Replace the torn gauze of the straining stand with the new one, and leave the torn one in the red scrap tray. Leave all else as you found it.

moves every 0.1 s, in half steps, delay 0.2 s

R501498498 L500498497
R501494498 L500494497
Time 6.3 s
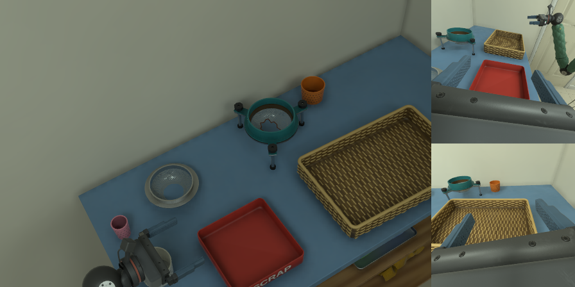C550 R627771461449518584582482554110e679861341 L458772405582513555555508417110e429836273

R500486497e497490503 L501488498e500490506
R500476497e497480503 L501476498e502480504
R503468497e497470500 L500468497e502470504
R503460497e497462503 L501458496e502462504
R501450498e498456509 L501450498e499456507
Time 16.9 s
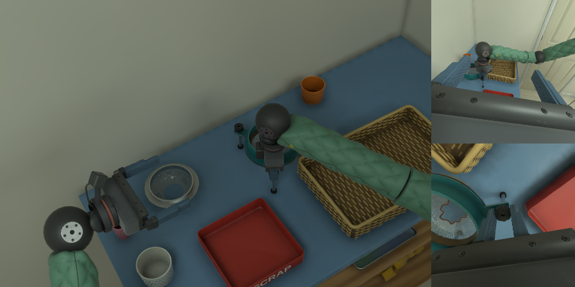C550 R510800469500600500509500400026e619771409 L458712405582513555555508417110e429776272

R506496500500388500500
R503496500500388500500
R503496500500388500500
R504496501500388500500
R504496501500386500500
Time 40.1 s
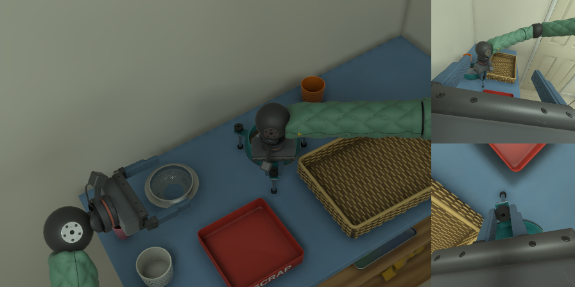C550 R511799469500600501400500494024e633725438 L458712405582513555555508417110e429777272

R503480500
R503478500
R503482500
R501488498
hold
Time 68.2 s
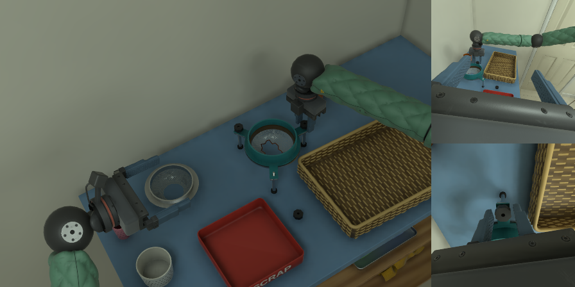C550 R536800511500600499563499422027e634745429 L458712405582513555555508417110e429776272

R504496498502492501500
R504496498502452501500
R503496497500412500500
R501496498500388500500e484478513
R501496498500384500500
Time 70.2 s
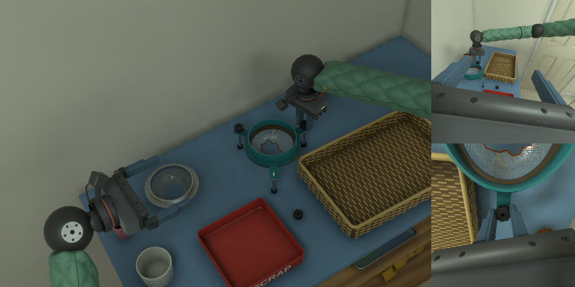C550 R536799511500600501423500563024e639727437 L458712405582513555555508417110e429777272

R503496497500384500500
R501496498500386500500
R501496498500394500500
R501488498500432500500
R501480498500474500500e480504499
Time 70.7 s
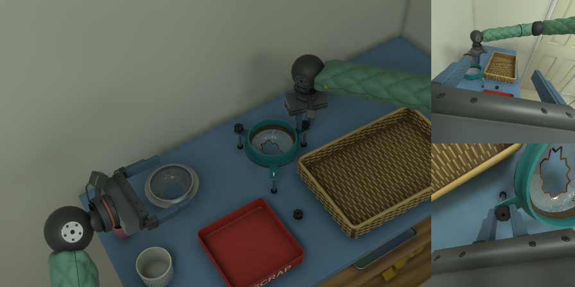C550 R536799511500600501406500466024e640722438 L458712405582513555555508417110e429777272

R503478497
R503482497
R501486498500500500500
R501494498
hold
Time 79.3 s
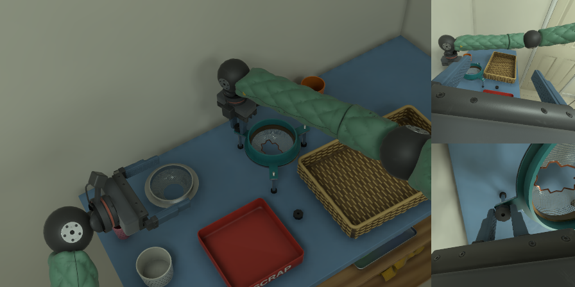C550 R488800512500600500580500440026e582730427 L458712405582513555555508417110e429776272

R503496497500388500500
R503496497500388500500
R503496497500388500500
R503496497500386500500
R503496497499388502500
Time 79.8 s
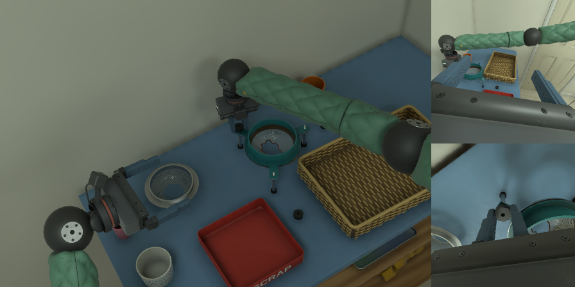C550 R488800512500600500593500536026e583727428 L458712405582513555555508417110e429776272

R501496496499388502500e456490486
R501496496500386500500
R501496496500386500500
R501496496499386502500
R503496497499388502500
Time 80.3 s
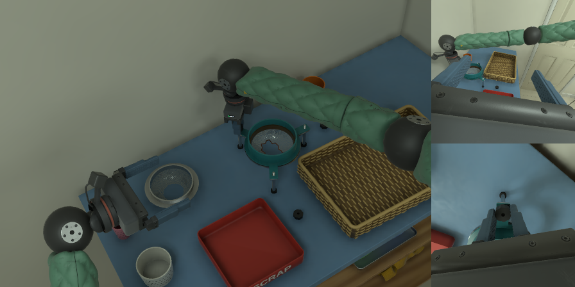C550 R488800512501600500517500598026e584725429 L458712405582513555555508417110e429777272

R503496497499388502500
R501496496500386500500
R501496496500386500500
R503496497498386499500
R504496495498386499500
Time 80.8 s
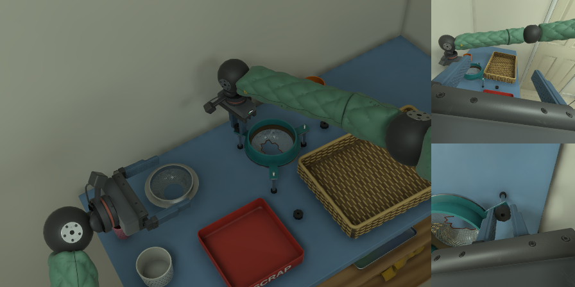C550 R488800512500600501425500567026e584723431 L458712405582513555555508417110e429776272

R504496495500386500500e456498486
R505496497500388500500
R505496497500410500500
R505496497498454499500
hold
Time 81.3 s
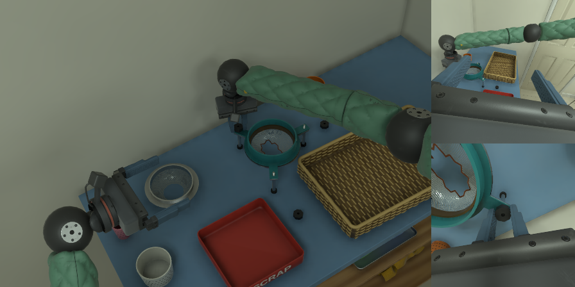C550 R487800512500600501404500471026e585722431 L458712405582513555555508417110e429776272

hold
hold
R505496497500502500510
hold
hold
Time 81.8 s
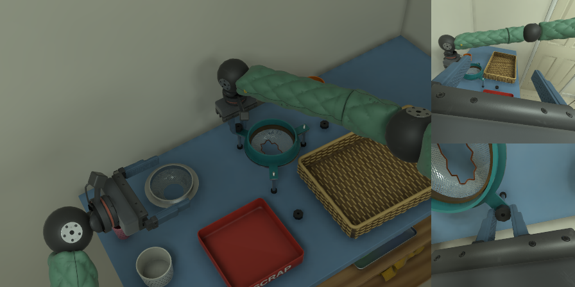C550 R487800512500600500412500452026e585721431 L458712405582513555555508417110e429776272

hold
R503496497500524500500
R503496497500568500500
R504496498500602500500
R504496498500616500500
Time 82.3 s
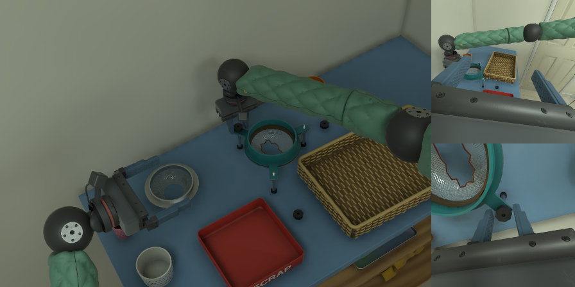C550 R487800512500600500407500464036e585721431 L458712405582513555555508417110e429776272

R504496495500616500500
R504496495500614500500
R505496497500616500500e454508480
R503496497500616500500
R504498495500616500500
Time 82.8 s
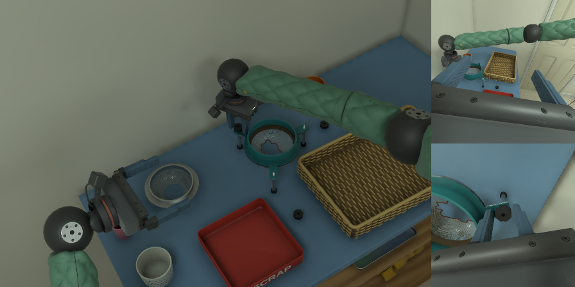C550 R488800512500600500421500561036e584722431 L458712405582513555555508417110e429776272

R503494497503614500500
R504494498500616500500
R503496497500614500500
R503496497500616500500
R504496495500616500500
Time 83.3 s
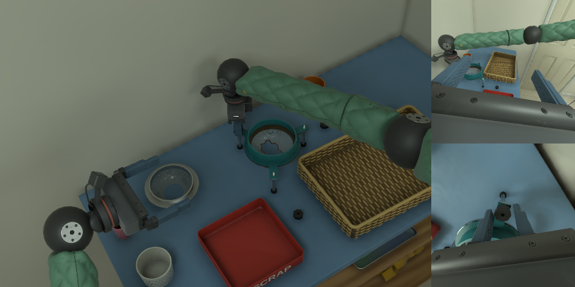C550 R488800512500600499512501599036e584725430 L458712405582513555555508417110e429776272

R505496497500614500500e456504481
R505498497500616500500
R503498497500614500500
R504494498501616498500
R503496497501616498500
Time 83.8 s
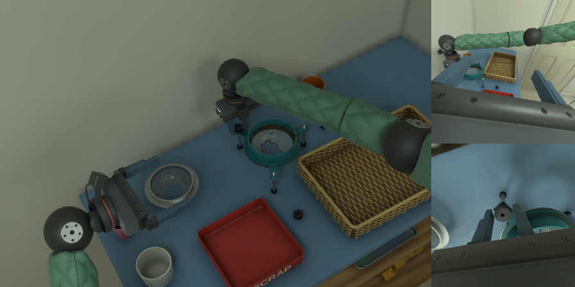C550 R488800512500600499592500539036e583727428 L458712405582513555555508417110e429777272

R503496497500614500500
R503496497500614500500
R505496497500614500500e456500481
R504496495500618500500
R504498495500618500500
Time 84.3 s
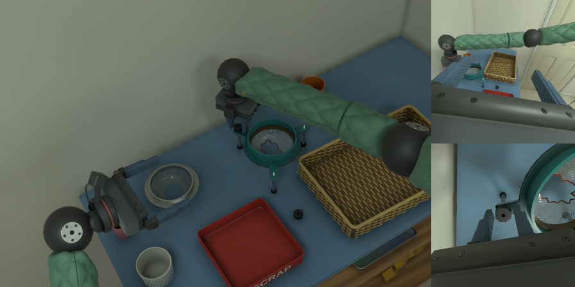C550 R487800512500600499581500441036e582729427 L458712405582513555555508417110e429777272

R503496497500614500500
R504496498500616500500
R503496497500588500500
R503496497500546500500
R505496497500512500500
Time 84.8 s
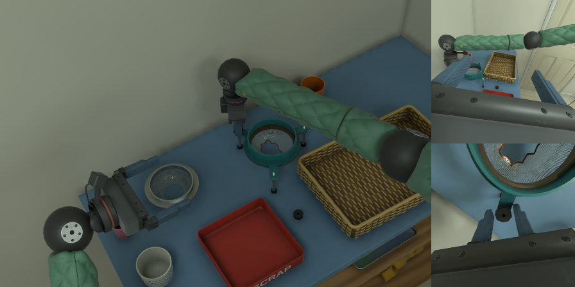C550 R487800512500600500489500401036e582732426 L458712405582513555555508417110e429776272

hold
R504496498500500500464
hold
hold
hold
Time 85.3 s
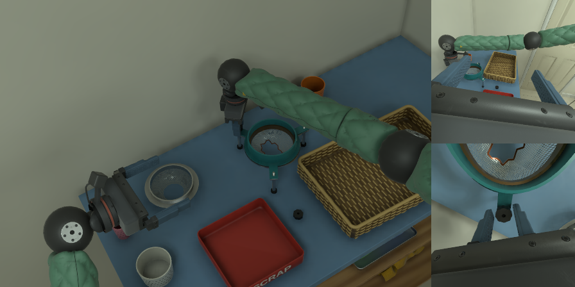C550 R488800512500600500478500402030e581732425 L458712405582513555555508417110e429776272

R505494497502474501500
R505494497502430501500
R505496497500398500500
R503496497500388500500
R504494495500384500500e460480492
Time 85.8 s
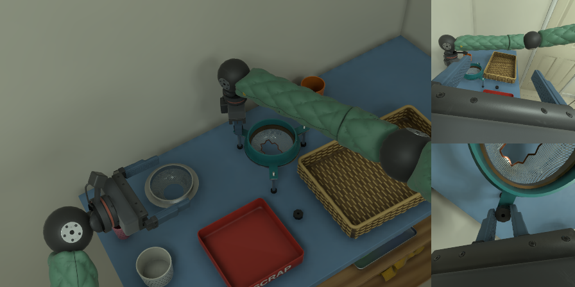C550 R487800512500600500510500401026e582732426 L458712405582513555555508417110e429776272

R504494495500386500500
R504496495500386500500
R504494498500386500500
R504494498500382500500
R504494498499382502500
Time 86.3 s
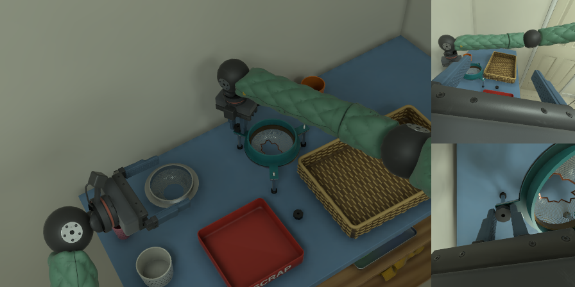C550 R487800512500600500591500458026e583730427 L458712405582513555555508417110e429777272

R504494498499384502500
R505494497500384500500
R505494497500386500500
R504494498500384500500
R504494498500386500500e458488485
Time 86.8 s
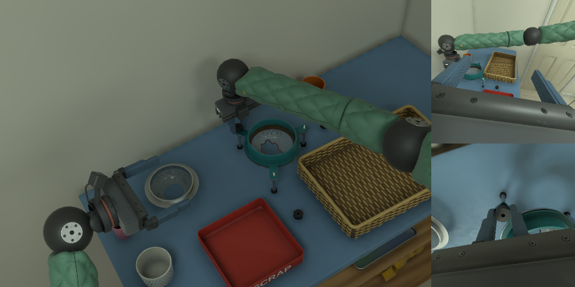C550 R487800512501600500581500558026e583726429 L458712405582513555555508417110e429777272

R504494498499386502500
R504496495499386502500
R505494497499384502500
R505494497499384502500
R505494497499384502500
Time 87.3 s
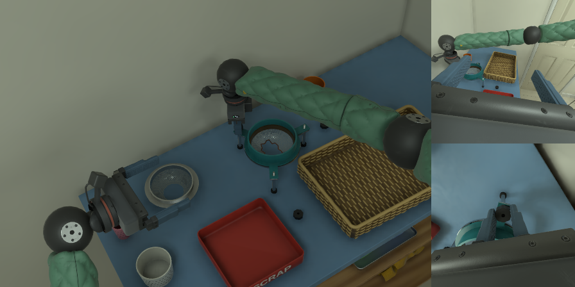C550 R487800512501600500492500600026e584725430 L458712405582513555555508417110e429777272

R504494498500384500500
R504494498500386500500
R504494498500386500500
R504494498500386500500
R504494498500384500500e455496482
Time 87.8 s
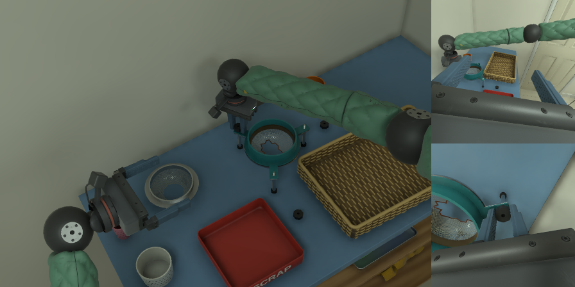C550 R487800512500600500410500543026e585722431 L458712405582513555555508417110e429777272

R504494498500386500500
R504494495500408500500
R504494495500454500500
hold
hold
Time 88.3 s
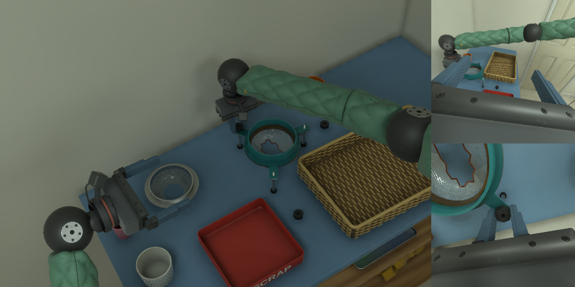C550 R488800512500600500411500454026e585721431 L458712405582513555555508417110e429776272

R504494495500500500511
hold
hold
hold
R504496498500508500500
R504498498500546500500
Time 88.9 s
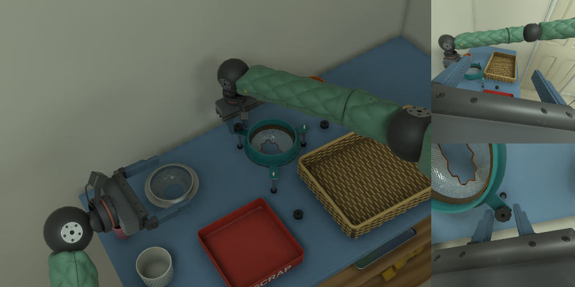C550 R488800512500600500412500452037e585721431 L458712405582513555555508417110e429776272

R504498498500588500500
R503498497500610500500
R503496497500616500500
R504496495500616500500
R504496495500618500500
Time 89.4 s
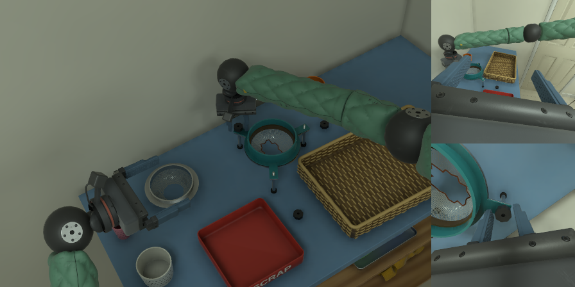C550 R487800512500600500400500503037e584722431 L458712405582513555555508417110e429776272

R504496495502616501500e457508482
R504494498502616501500
R505496497500616500500
R504496498500616500500
R503496497500616500500
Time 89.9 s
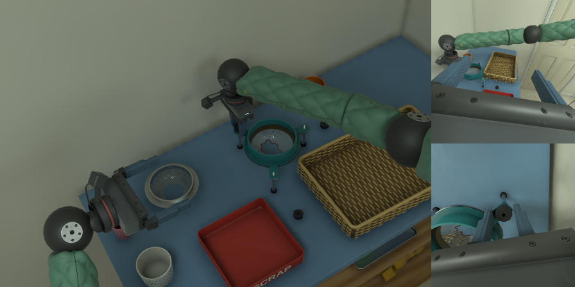C550 R488800512500600500462500592037e584724430 L458712405582513555555508417110e429776272

R503496497500616500500
R503496497500616500500
R504496495500616500500e456506481
R504496495500614500500
R504498495500614500500
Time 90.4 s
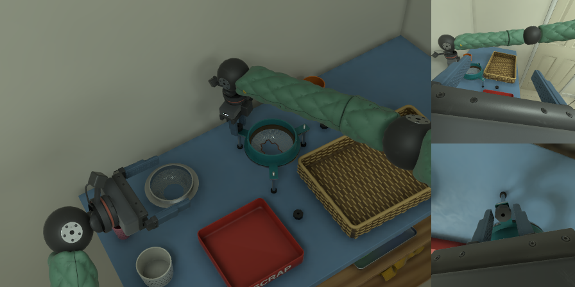C550 R488800512500600500561500579037e583725429 L458712405582513555555508417110e429776272

R504494498501614498500
R504496498500614500500
R504496498500618500500
R504496498500614500500
R503496497500614500500
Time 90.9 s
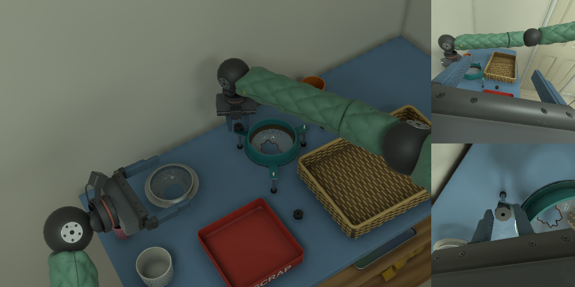C550 R488800512500600499599500487037e583728428 L458712405582513555555508417110e429776272

R504498495500616500500e453502481
R504496495500616500500
R504496495500614500500
R504496498500618500500
R503496497500608500500
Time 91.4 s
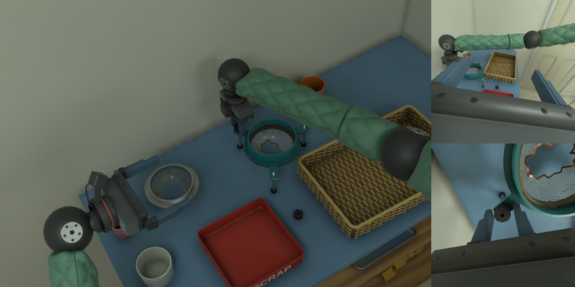C550 R488800512500600500540500408037e582731426 L458712405582513555555508417110e429776272

R503496497500570500500
R503496497500528500500
hold
R504494498500500500464
hold
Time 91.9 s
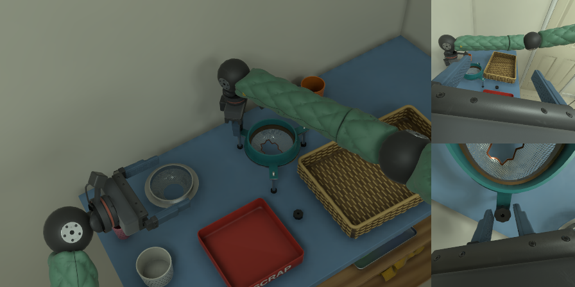C550 R487800512500600500478500402037e582733425 L458712405582513555555508417110e429776272

hold
hold
hold
hold
R504496495500492500500
R504496495500454500500
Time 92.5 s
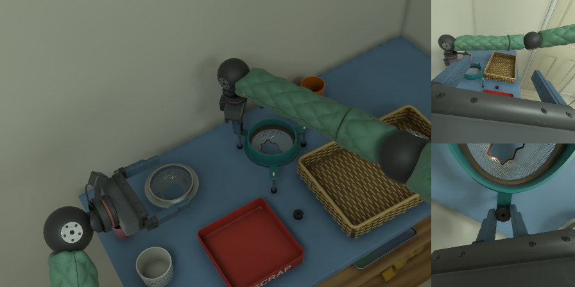C550 R487800512500600500478500402025e581732425 L458712405582513555555508417110e429776272

R504496495500412500500
R504496495500390500500
R504496495500384500500
R504496495500384500500
R504496495499384502500
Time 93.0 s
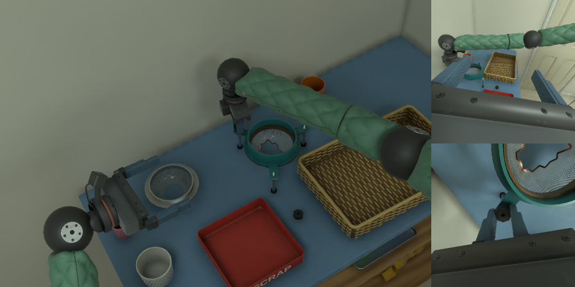C550 R487800512500600500540500408025e582731427 L458712405582513555555508417110e429776272

R504496495499384502500e459484489
R504496495500384500500
R504496495500384500500
R504496495499384502500
R504496495499384502500
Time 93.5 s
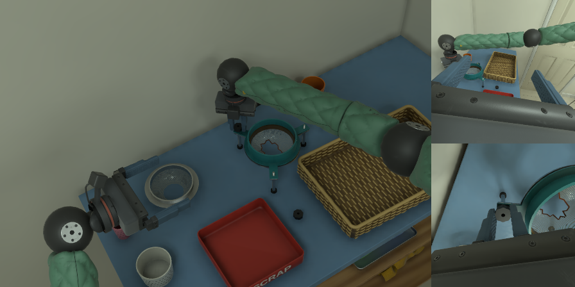C550 R487800512501600500599499488025e583729428 L458712405582513555555508417110e429777272

R505496497500384500500
R504496498500386500500
R504496498500384500500
R504496498500384500500
R503496497499386502500
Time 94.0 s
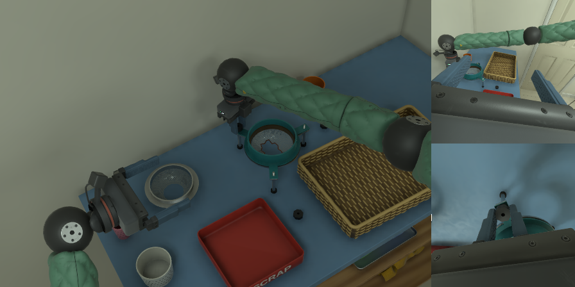C550 R488800512501600500560500580024e583726429 L458712405582513555555508417110e429777272

R503496497499384502500
R503496497499386502500e462494483
R504496495499382502500
R504496495499384502500
R504496495499382502500
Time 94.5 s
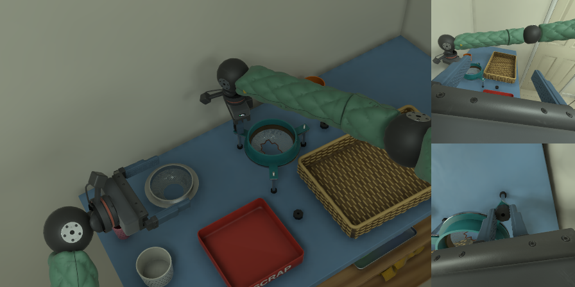C550 R488800512501600500462500592024e584724430 L458712405582513555555508417110e429777272

R504496495499384502500
R504496495500384500500
R504496495500386500500
R504496495498384499500
R504496495498390499500
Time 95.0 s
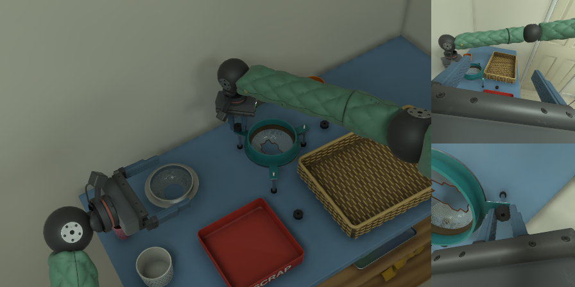C550 R487800512500600501401500513024e585722431 L458712405582513555555508417110e429777272

R504496495500430500500
R505496497
R505496497498496499500
hold
hold
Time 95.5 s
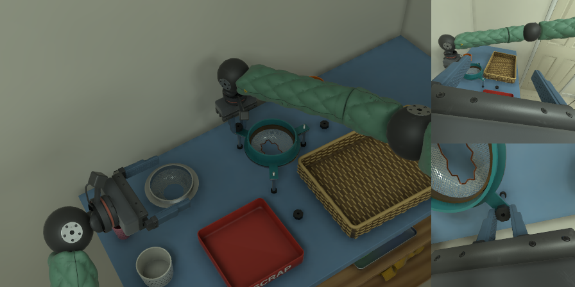C550 R487799512500600500412500453024e585720432 L458712405582513555555508417110e429777272

R505496497500500500512
hold
hold
hold
R503496497500508500500
